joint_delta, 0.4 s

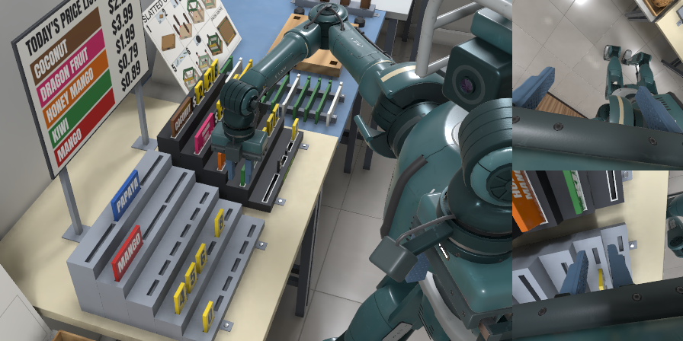R joints 105 85 -112 126 -93 84 -18, 333 -355 139, 0 0 -100, -86 51 0, 28. L joints 13 143 22 95 -30 111 -158, 268 318 543, 0 0 -100, 0 -100 0, 110. Torso joints 421. Base. Camera 516 598 1025, -17 -73 -67, -98 21 1

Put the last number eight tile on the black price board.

R487312471425521430603500 L500501501499501501500500 B500500500
